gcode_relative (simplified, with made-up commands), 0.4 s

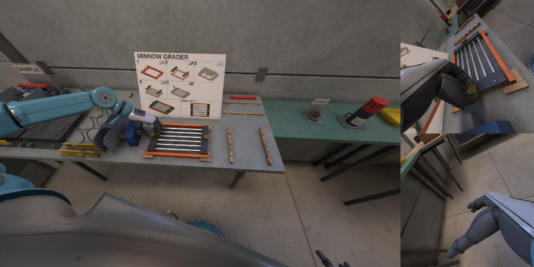R 212 -398 783, 84 22 -49, 0 -91 -42, 96, tips 15 -12 123, 21 106 124, 4 106 125. L 419 347 897, 0 0 -100, -51 86 0, 21, tips 19 -28 124, 24 -69 126, 5 -59 124. Base. Head 18 52. Camera 135 24 1368, 58 19 -79, 32 -95 0

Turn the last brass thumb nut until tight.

T2 G91 G1 X0.0 Y0.0 Z0.0 A0.0 B0.0 C0.0 S38.9
T2 M100 (thumb) -2.8 7.2 0.1
T2 M100 (index) 0.6 -3.5 0.1
T2 M100 (middle) 0.4 -16.6 1.3
